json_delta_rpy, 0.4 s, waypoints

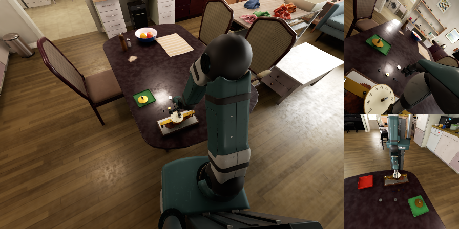R 503 97 157, 2 0 -100, 98 18 2, 96, tips 15 -12 123, 24 106 124, 6 107 125. Base. Camera 9 168 863, 54 -4 -84, -8 -100 0

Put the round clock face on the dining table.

{"arm": {"position": {"x": -22.5, "y": 0.6, "z": -14.5}, "rotation": {"roll": 0.0, "pitch": 0.0, "yaw": 0.5}, "thumb": {"thumb_x": -0.1, "thumb_y": -0.5, "thumb_z": 0.0}, "index": {"index_x": -0.1, "index_y": -0.1, "index_z": 0.1}, "middle": {"middle_x": 0.0, "middle_y": 0.9, "middle_z": -0.5}}}
